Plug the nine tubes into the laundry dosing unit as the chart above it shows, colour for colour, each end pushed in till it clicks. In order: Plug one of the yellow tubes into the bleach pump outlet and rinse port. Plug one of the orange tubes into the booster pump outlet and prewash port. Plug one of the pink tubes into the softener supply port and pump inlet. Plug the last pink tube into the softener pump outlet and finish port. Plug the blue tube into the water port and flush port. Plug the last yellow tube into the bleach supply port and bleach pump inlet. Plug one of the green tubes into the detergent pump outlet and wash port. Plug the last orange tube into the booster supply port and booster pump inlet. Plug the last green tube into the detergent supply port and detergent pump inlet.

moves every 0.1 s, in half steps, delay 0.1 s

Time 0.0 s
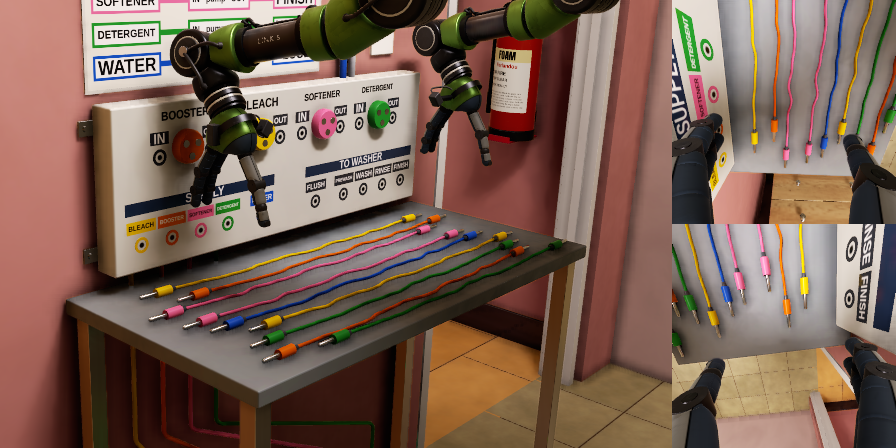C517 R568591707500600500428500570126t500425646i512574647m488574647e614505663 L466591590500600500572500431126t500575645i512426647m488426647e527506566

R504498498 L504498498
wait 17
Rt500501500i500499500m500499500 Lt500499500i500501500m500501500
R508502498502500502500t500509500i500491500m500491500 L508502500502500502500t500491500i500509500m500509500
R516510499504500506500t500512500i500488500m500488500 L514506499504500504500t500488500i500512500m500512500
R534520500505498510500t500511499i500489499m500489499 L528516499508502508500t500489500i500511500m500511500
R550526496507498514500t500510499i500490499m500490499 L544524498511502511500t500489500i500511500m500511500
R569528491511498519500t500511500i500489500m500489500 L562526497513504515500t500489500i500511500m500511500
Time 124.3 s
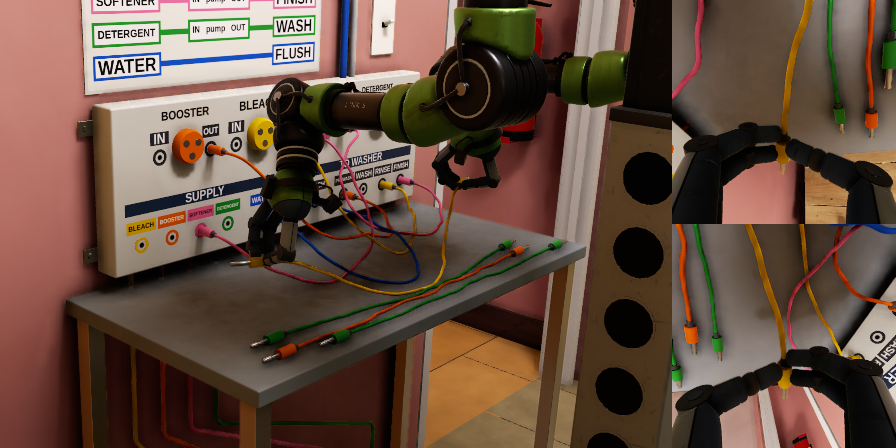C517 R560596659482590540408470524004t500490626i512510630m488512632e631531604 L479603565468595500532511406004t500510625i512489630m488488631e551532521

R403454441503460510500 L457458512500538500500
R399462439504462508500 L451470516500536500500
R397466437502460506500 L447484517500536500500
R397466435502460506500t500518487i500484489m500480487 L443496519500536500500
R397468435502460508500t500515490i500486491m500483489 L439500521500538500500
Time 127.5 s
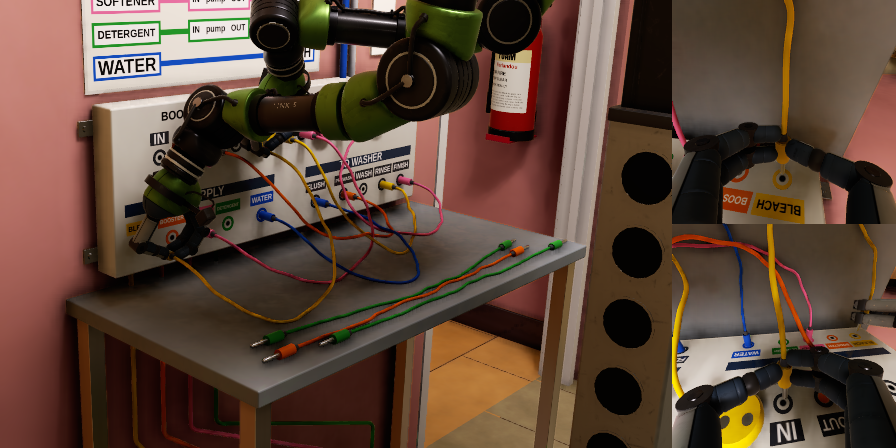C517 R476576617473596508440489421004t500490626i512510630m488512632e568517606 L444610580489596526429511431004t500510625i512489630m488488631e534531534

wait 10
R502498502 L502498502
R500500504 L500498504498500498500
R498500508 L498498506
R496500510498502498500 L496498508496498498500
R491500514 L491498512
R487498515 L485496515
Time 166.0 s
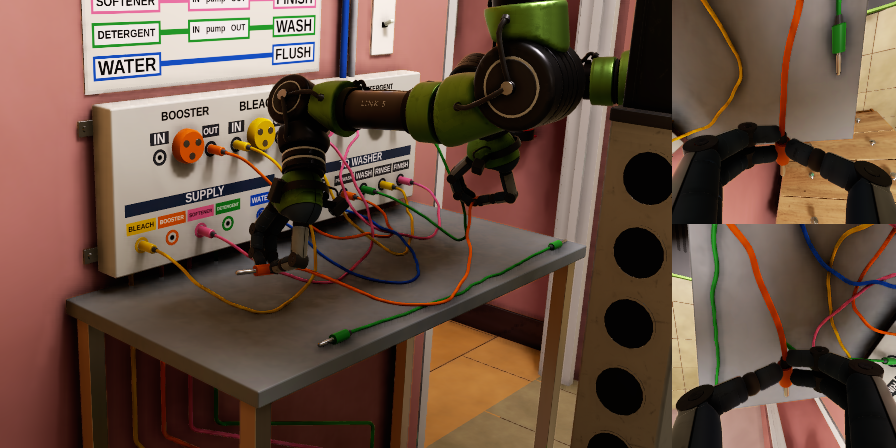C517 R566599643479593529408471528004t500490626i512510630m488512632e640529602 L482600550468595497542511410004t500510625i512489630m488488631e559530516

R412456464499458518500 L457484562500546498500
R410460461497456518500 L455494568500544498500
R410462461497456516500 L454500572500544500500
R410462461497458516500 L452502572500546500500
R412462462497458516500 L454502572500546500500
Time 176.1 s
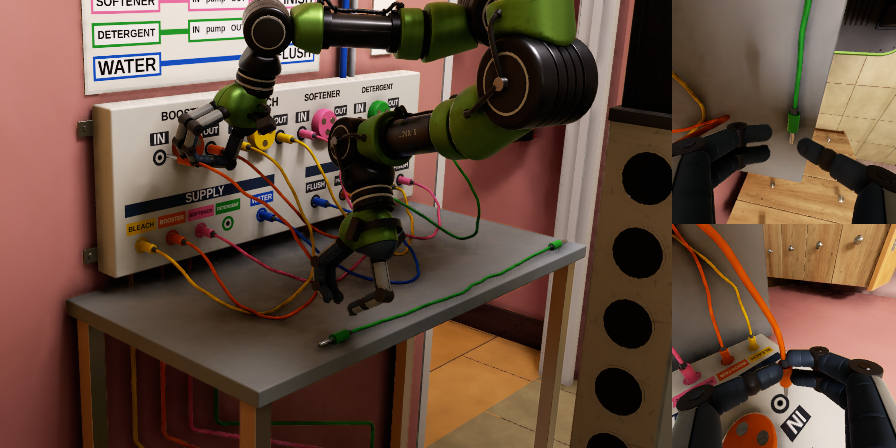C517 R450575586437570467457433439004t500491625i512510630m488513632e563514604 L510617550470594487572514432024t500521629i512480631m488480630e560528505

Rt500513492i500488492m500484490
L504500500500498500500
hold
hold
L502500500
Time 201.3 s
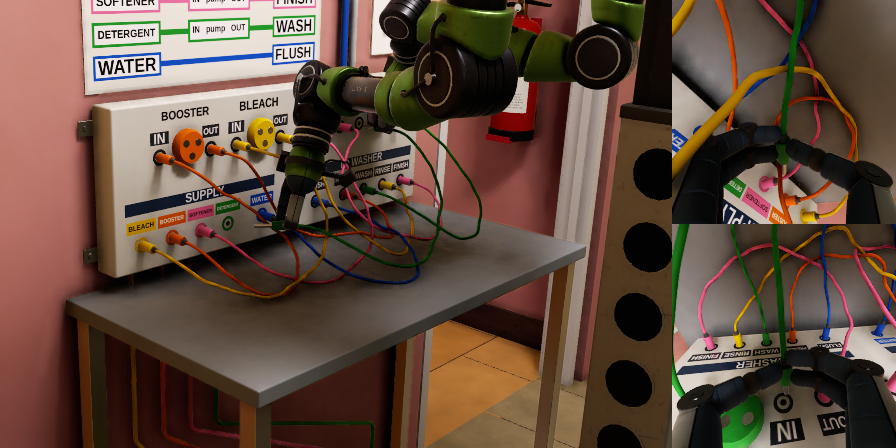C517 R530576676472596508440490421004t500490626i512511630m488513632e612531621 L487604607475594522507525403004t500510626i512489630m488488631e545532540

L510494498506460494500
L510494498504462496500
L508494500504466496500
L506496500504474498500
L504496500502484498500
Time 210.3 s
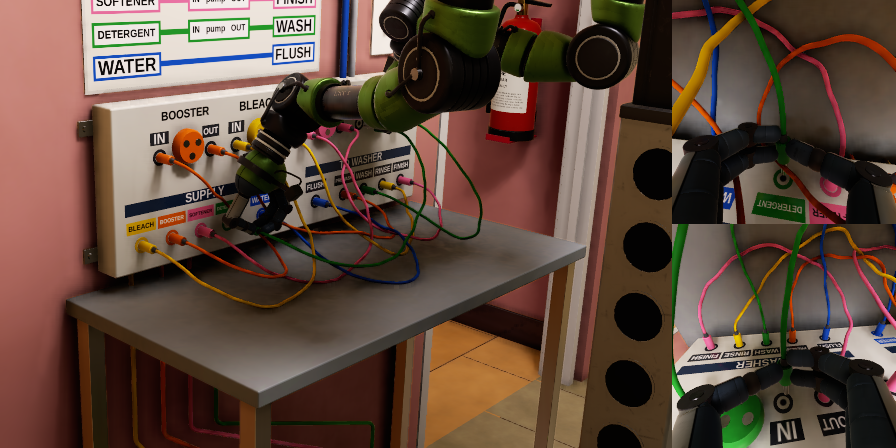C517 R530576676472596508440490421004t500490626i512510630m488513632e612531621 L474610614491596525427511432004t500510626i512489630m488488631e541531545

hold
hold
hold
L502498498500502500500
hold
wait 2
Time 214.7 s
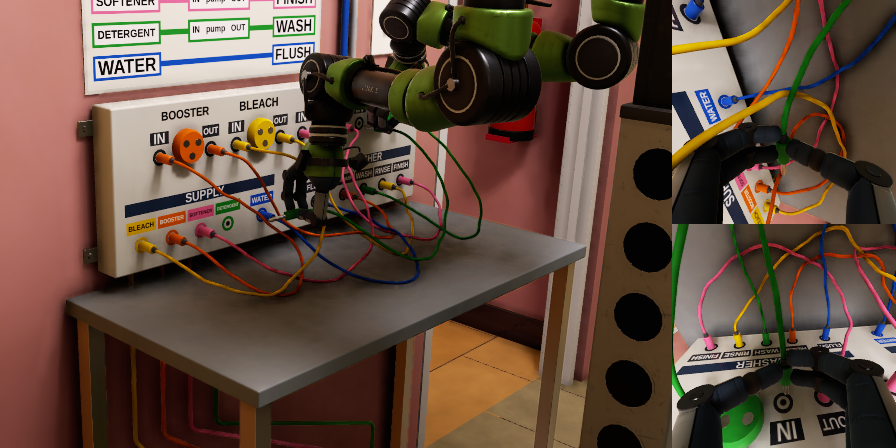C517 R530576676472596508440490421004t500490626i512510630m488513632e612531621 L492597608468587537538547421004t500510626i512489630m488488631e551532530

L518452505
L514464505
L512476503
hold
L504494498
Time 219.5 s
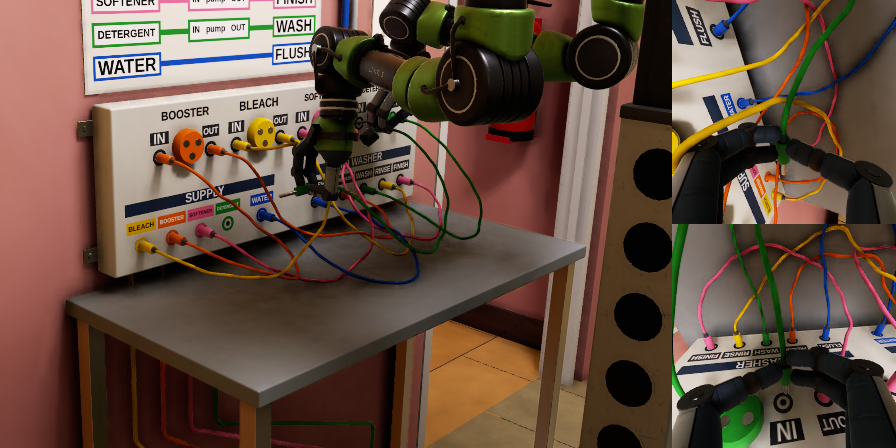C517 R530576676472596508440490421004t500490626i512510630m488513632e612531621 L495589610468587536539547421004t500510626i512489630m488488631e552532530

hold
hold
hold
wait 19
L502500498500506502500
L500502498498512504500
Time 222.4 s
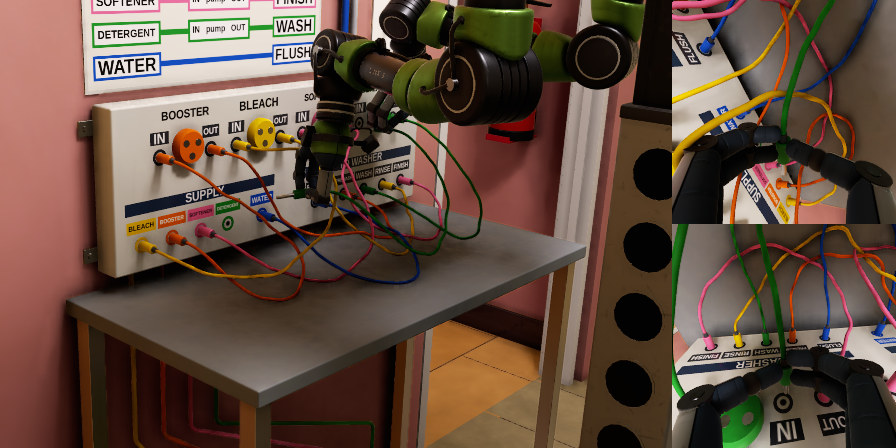C517 R530576676472596508440490421004t500490626i512510630m488513632e612531621 L495591609473589537516542411004t500510626i512489630m488488631e551532530

L498510498488542507500t500484489i500515491m500518489
L500512496486542507500t500482487i500517489m500519487
L498512498486542507500t500482486i500518488m500520486
L494508498486544509500t500483487i500517489m500519487
L486506499488542509500t500486491i500514492m500517490
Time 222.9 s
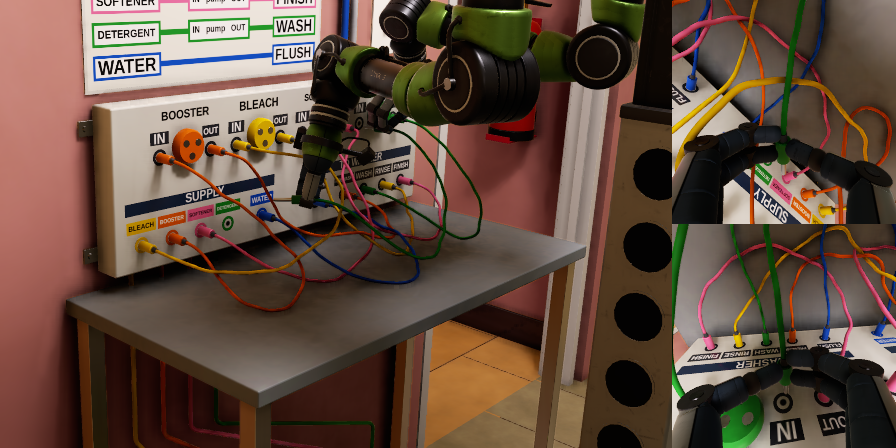C517 R530576676472596508440490421004t500490626i512510630m488513632e612531621 L494594609482592535480531407004t500510626i512490630m488488631e551532531

L480506499488542507500t500487493i500512493m500515491
L476504501488542507500t500487492
L474502501488542507500i500513492
L472502503486542507500
L470502505488540507500
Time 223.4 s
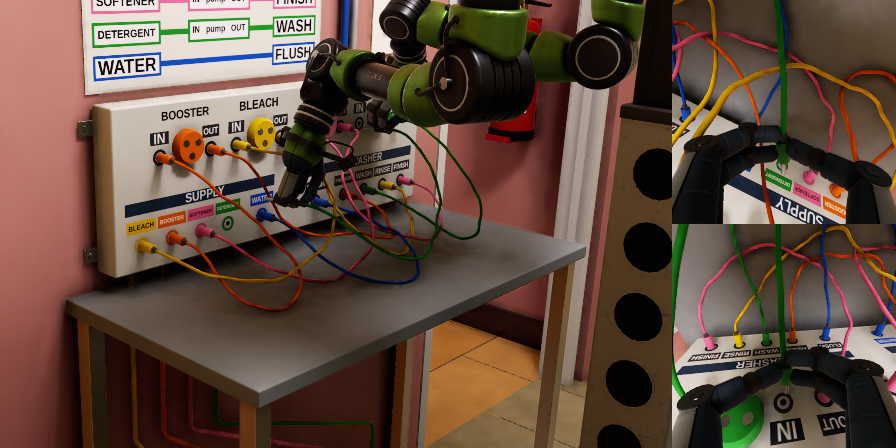C517 R530576676472596508440490421004t500490626i512510630m488513632e612531621 L489595609487594531452522415004t500510626i512489630m488488632e549532533

L470502507488538507500t500486491m500516490
L465502510490532505500
L459502518492526506500
L455504522494522504500t500487492m500515490
L457506524496518504500
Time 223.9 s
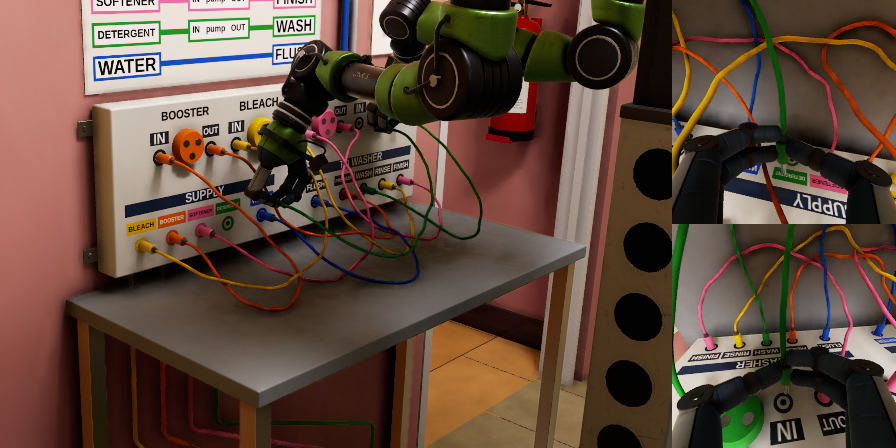C517 R530576676472596508440490421004t500490626i512510630m488513632e612531621 L480597612491596527431513429004t500510626i512489630m488488632e545532539

L463514518496512504500
L473526511498508502500
L484538501t500485490i500515491m500517489
L490542496t500483487i500516489m500519487
L496544494t500486490i500514491m500516489
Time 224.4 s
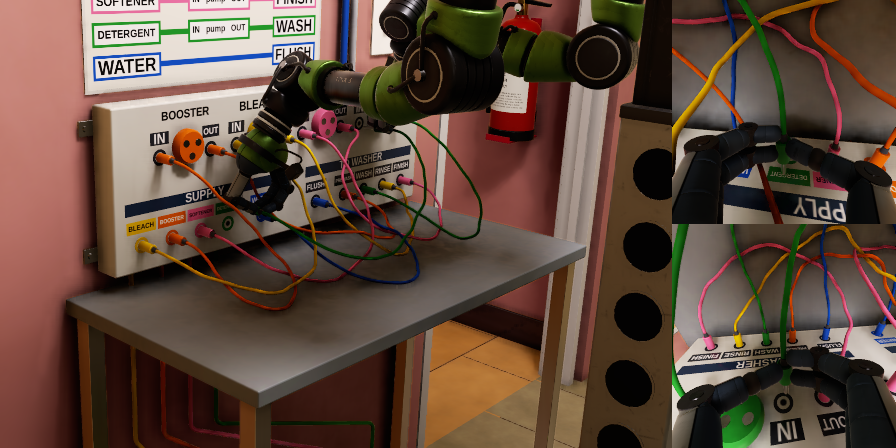C517 R530576676472596508440490421004t500490626i512510630m488513632e612531621 L474603615491596525427511433004t500510626i512489630m488488632e542531544

L498540494t500487492i500513492m500515490
L500532494
L502520496
L502510498
hold
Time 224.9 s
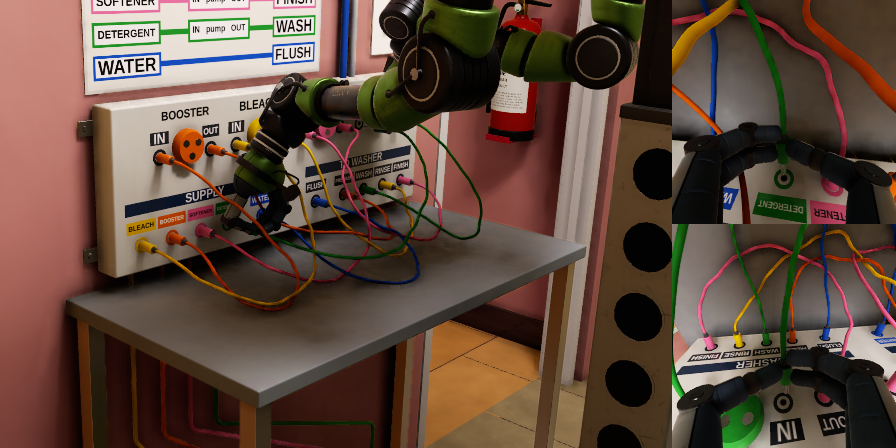C517 R530576677472596508440490421004t500490626i512510630m488513632e612531621 L474610614491596525427511433004t500510626i512489630m488488632e541531545

hold
hold
hold
hold
hold
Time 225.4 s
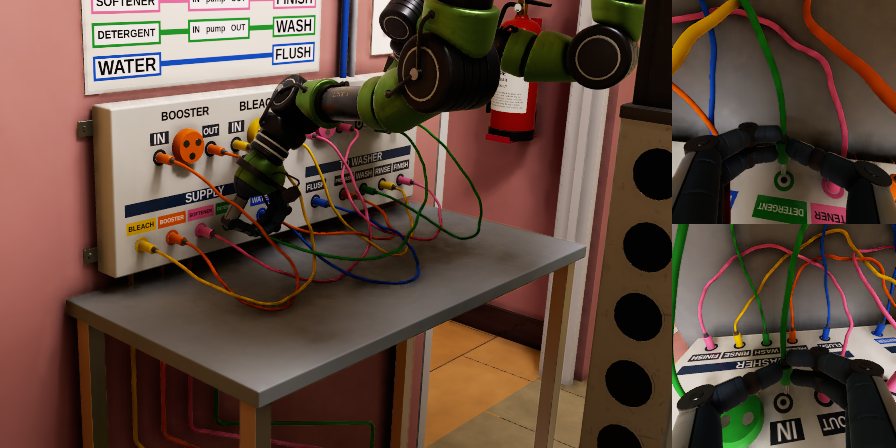C517 R530576676472596508440490421004t500490626i512510630m488513632e612531621 L474610614491596525427511433004t500510626i512489630m488488632e541531545

hold
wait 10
R502498500502502502500
R502498502502504504500 L500498500
R500498504504506506500 L496498502498500500500
R498496506506508506500 L494496506
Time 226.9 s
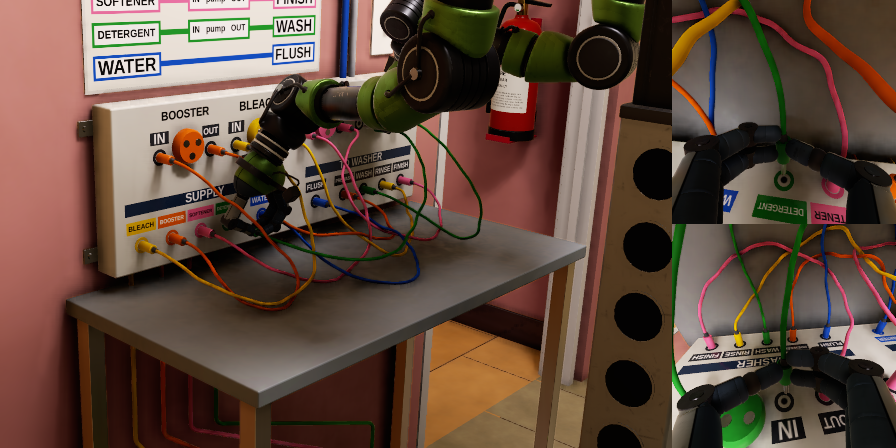C517 R530576677471595510439489422004t500490626i512510630m488513632e613531620 L473610614491596525427511433004t500510626i512489630m488488632e541531545

R492496510 L490498509
R487498513504504502500 L485498513
R483498515 L483498515
R483500515 L481498517
R481498515 L481498515
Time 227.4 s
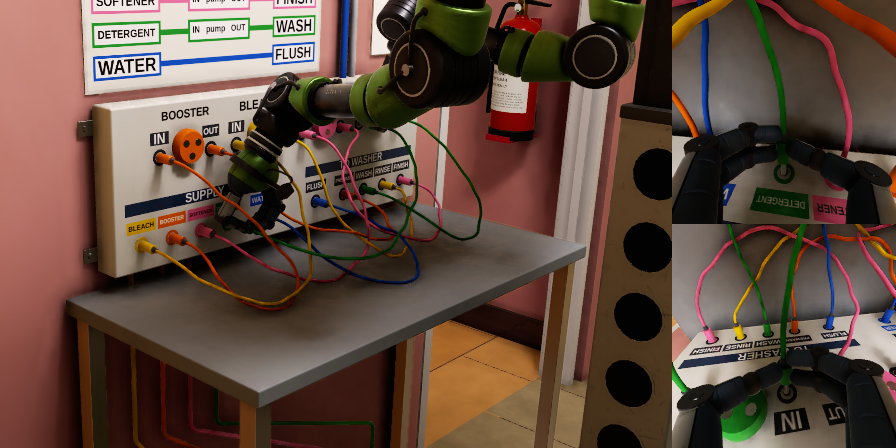C517 R527576680469594513436490423004t500490626i512510630m488513632e610531622 L470610617491596525427510433004t500510626i512489630m488488632e538530549

R481498517 L479496517500500498500t500485490i500515491m500517489
R479496517 L477494519t500483487i500516489m500519487
R473494521t500514491i500487492 L473492527t500481486i500518488m500521486
R467494524t500516488i500485490m500482488 L468492530
R465492524t500518486i500484489m500480486 L466490534
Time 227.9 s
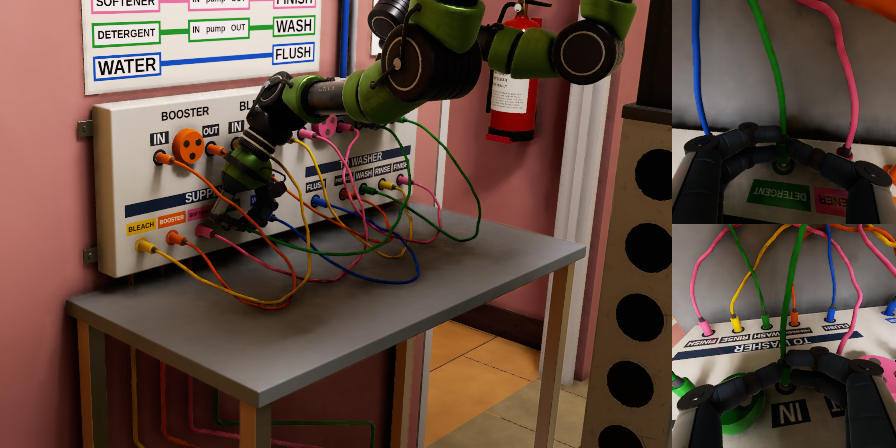C517 R523576683470595513436490423004t500490626i512510630m488513632e605530624 L467610620490597524427510432004t500510626i512489630m488488632e534529553

R458490530t500519485i500483489m500479486 L462488540
R452490536 L456488546
R448488537 L454486548
L454486546
R471490521 L470490531
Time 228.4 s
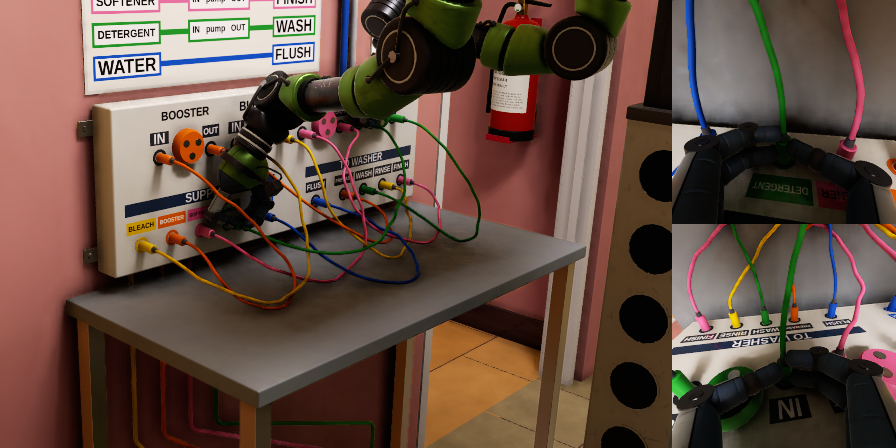C517 R521576685471595512436490423004t500490626i512510630m488512632e601529627 L465610621489596525427509432004t500510626i512489630m488488632e532527556

R483494511 L483492517
R492496506 L490494509
R498498500 L496496504
R500498500500502502500 L496498504
hold
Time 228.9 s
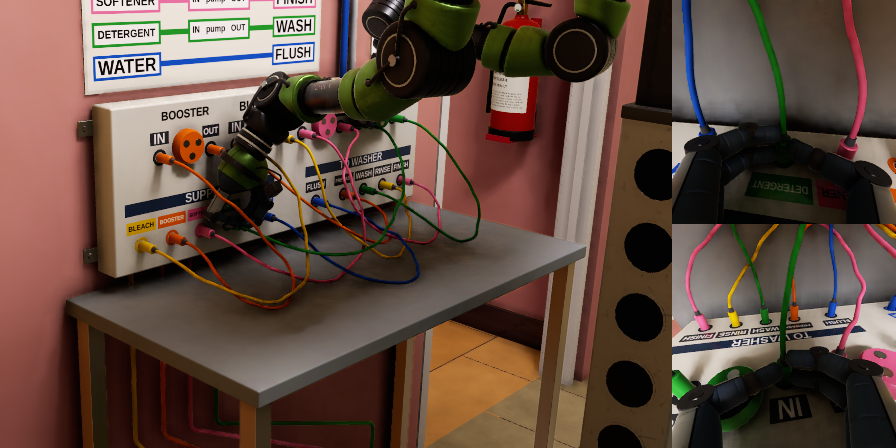C517 R521576685469594513437490423004t500490626i512510630m488512632e604530625 L465610621489596525427509432004t500510626i512489630m488488632e534528554

hold
hold
Lt500481485
Rt500517488i500486491m500482488 Lt500483488i500515490m500518487
Rt500506496i500495496m500492493 Lt500494496i500506495m500508493
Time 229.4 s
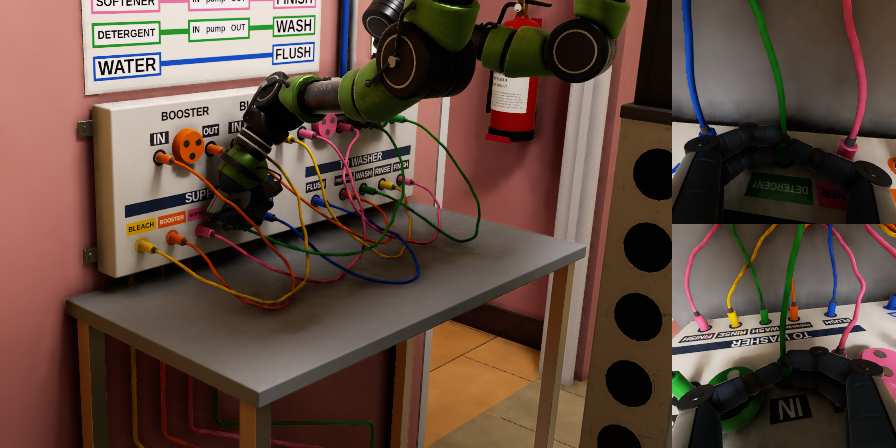C517 R521576684469594513436490424004t500490626i512510630m488512632e604530625 L465610621489596526427509432004t500510626i512489630m488488632e534528554

Rt500494502i500506500m500503498 Lt500506502i500495500m500496498
Rt500490503i500509501m500507499 Lt500510504i500492501m500493499
Rt500488504i500510502m500508500 Lt500511504i500491501m500492500
R500500500t500493502m500505500 L496498502i500494500m500495500
Rt500498501i500503501 Lt500502500i500498500m500498500
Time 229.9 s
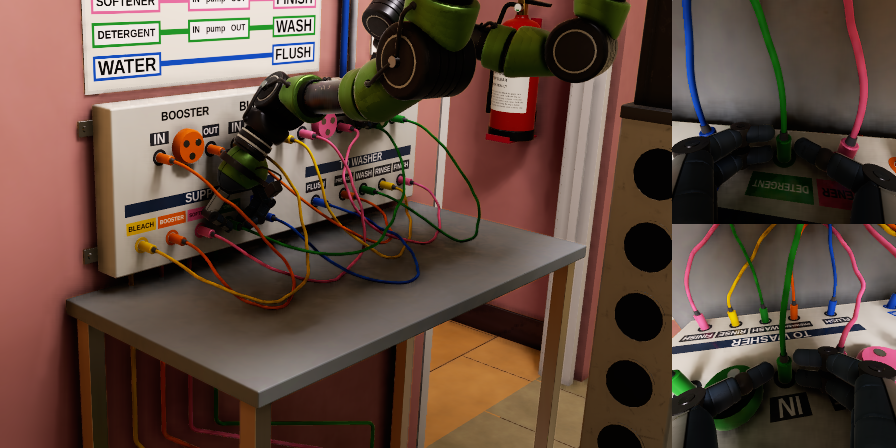C517 R521575685469594513436490424022t500480629i512519631m488519631e604530625 L465609622488596526427510432023t500521630i512481631m488481631e534528553

Rt500499500i500500499
Ri500499500
Lt500499500
hold
L496494500t500501500i500499500m500499500
R500498498t500500501 L498486498t500501500
R502494498t500499501i500501500 L500472494
R504486496 L511460483500502496500
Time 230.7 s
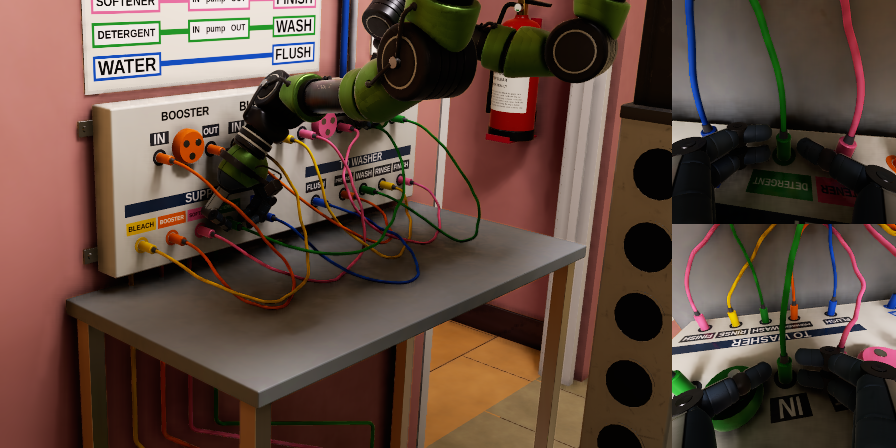C517 R521575685469594513436490424022t500480630i512519631m488519630e604530625 L466608621489596525427509432024t500521629i512480631m488480631e535529553

R508476494m500501500 L524448469504500498500t500501500i500499500m500499500
R517464489502500502500t500499500 L545446448508498504500t500503500i500497500m500497500
R525458481504500504500 L568450429516496509500
R540458468508502508500 L582448422519494517500
R550466458511502513500i500501500 L584446426521492519500
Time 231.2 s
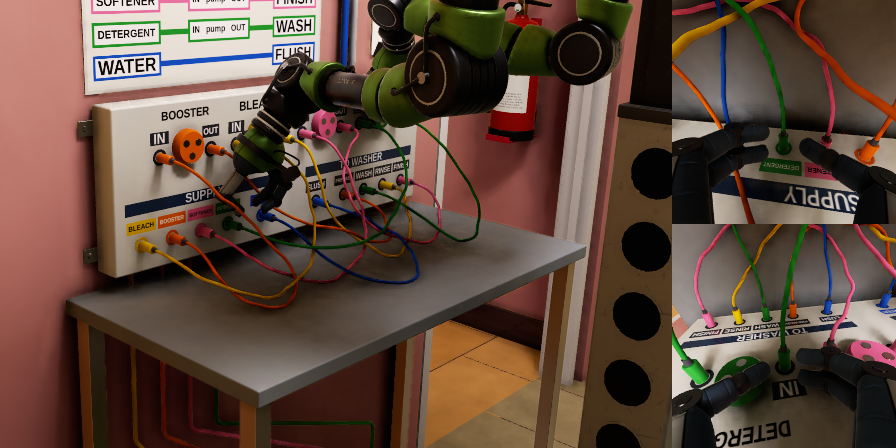C517 R525568682467593515436490424024t500478630i512520631m488520630e609531622 L475598611482593532428510431029t500524630i512477631m488478631e548532535

R559474451517504519500t500497499i500503499m500503500 L571430441521492521500
R563480445519506521500 L556414457521492521500
R567482441521506523500t500498500i500502500 L544396468521492521500
R567480437521506525500 L535384476521492521500
R563480439521504525500 L531384478519492521500
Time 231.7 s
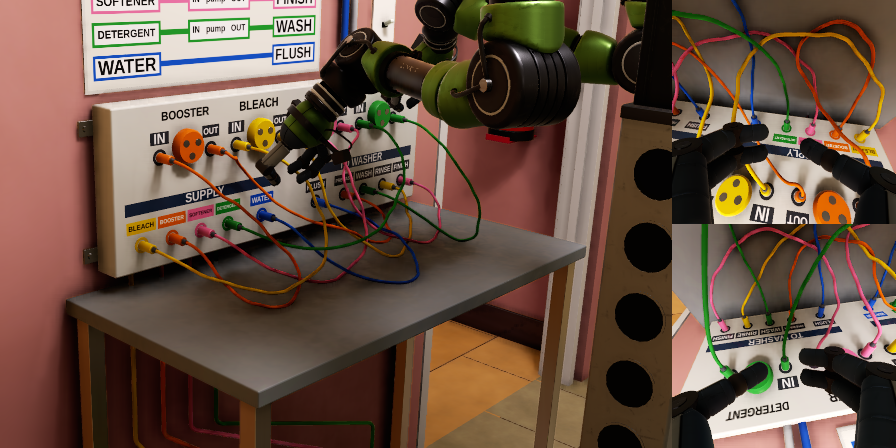C517 R539563670454583530435490425030t500476630i512523630m488523630e633531612 L487577601465583544432509428030t500524630i512477631m488477631e560529513

R557478443519504523500 L527394481519492519500
R546482456513504517500 L523416485515494515500
R532488470509502510500 L514442491509496510500
R517494483506502506500 L506466496506498506500
L502486498
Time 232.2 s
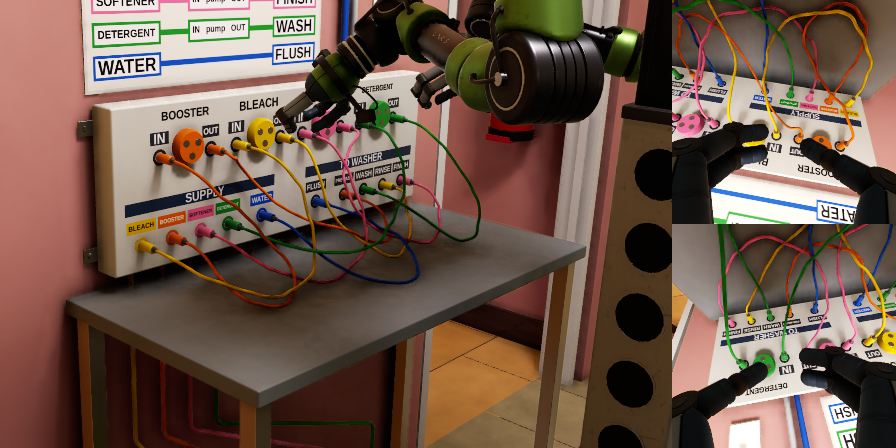C517 R548559661445573540434490426030t500476630i512523631m488523630e651527611 L492560598454573550434510426030t500524630i512477631m488477631e561527504

hold
hold
hold
hold
hold
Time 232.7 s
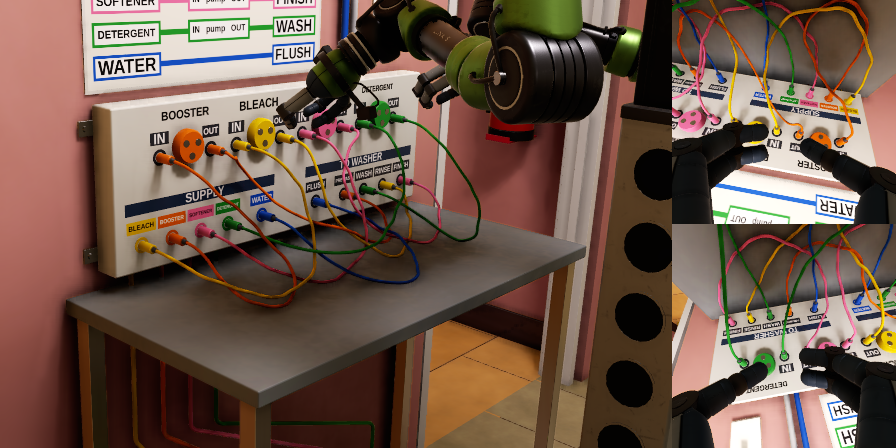C517 R548559661444573540434490426030t500476630i512523631m488523630e652527611 L492559598454573551434510426030t500524630i512477631m488477631e561526504

hold
hold
hold
hold
hold
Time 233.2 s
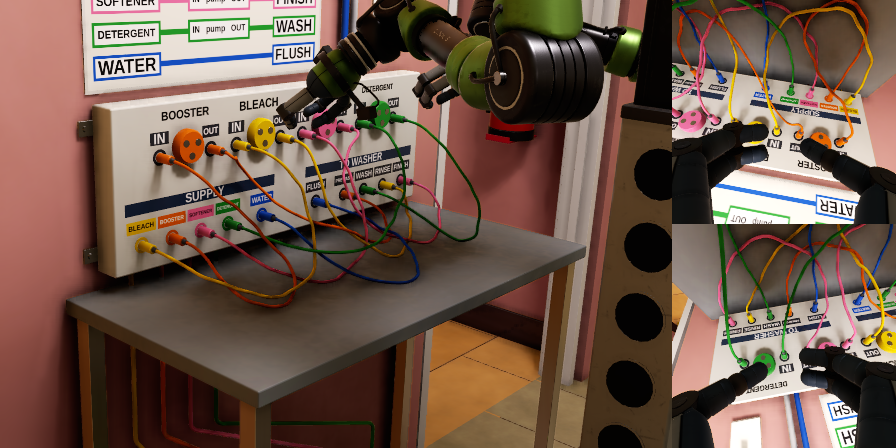C517 R548559661445573540434490426030t500476630i512523631m488523630e652527611 L492559598454573551434510426030t500524630i512477631m488477631e561526504

hold
hold
hold
hold
hold
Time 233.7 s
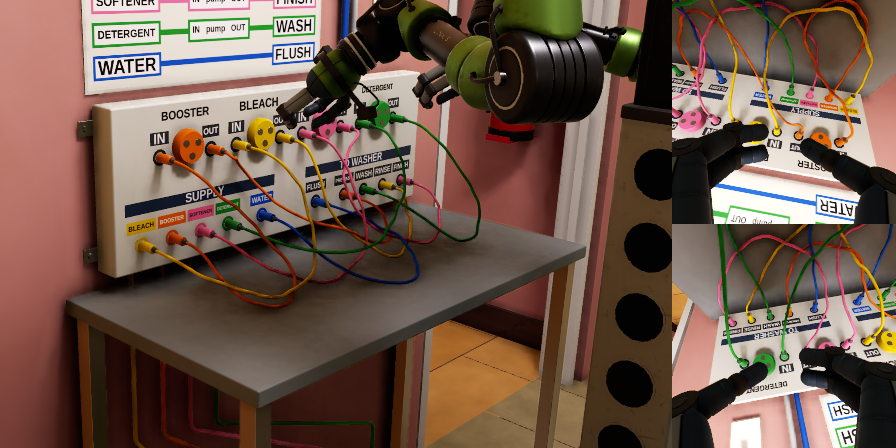C517 R548559661445573540434490426030t500476630i512523631m488523630e652527611 L492559598454573551434510426030t500524630i512477631m488477631e561526504

done
